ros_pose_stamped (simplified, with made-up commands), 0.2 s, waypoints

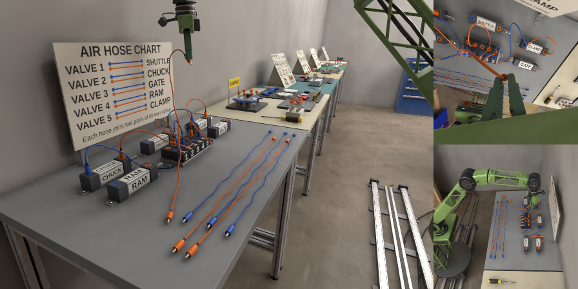R 972 -100 303, -5 -4 -100, 52 -85 0, 11. Base. Camera 472 703 371, 41 -83 -37, -90 -44 1
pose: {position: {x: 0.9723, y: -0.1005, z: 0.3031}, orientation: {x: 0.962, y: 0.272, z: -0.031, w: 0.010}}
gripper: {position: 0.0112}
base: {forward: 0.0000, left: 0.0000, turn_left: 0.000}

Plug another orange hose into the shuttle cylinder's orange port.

pose: {position: {x: 1.0092, y: -0.0684, z: 0.2881}, orientation: {x: 0.977, y: 0.213, z: 0.033, w: -0.004}}
gripper: {position: 0.0004}
base: {forward: 0.0000, left: -0.0001, turn_left: 0.000}
